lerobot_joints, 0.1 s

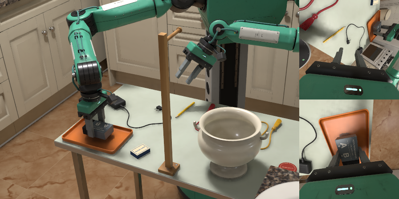R joints 28 82 -32 92 82 -86 -49, 489 -628 36, 0 0 -100, 82 -57 0, 55. L joints 78 -7 -88 106 58 -62 125, 360 -302 122, 9 -63 -77, 12 -76 64, 40. Torso joints 529. Camera 1695 -558 825, -86 8 -50, 13 99 -6
{"right_j1.pos": 27.6, "right_j2.pos": 81.7, "right_j3.pos": -32.0, "right_j4.pos": 91.7, "right_j5.pos": 82.3, "right_j6.pos": -86.0, "right_j7.pos": -49.1, "right_grip.pos": 50, "left_j1.pos": 78.0, "left_j2.pos": -7.0, "left_j3.pos": -88.2, "left_j4.pos": 105.6, "left_j5.pos": 58.0, "left_j6.pos": -62.1, "left_j7.pos": 124.6, "left_grip.pos": 36, "t1.pos": 528.7}

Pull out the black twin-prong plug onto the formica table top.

{"right_j1.pos": 26.5, "right_j2.pos": 81.6, "right_j3.pos": -32.4, "right_j4.pos": 91.5, "right_j5.pos": 82.1, "right_j6.pos": -84.0, "right_j7.pos": -49.2, "right_grip.pos": 40, "left_j1.pos": 78.0, "left_j2.pos": -7.0, "left_j3.pos": -88.2, "left_j4.pos": 105.6, "left_j5.pos": 58.0, "left_j6.pos": -62.1, "left_j7.pos": 124.5, "left_grip.pos": 36, "t1.pos": 528.8}
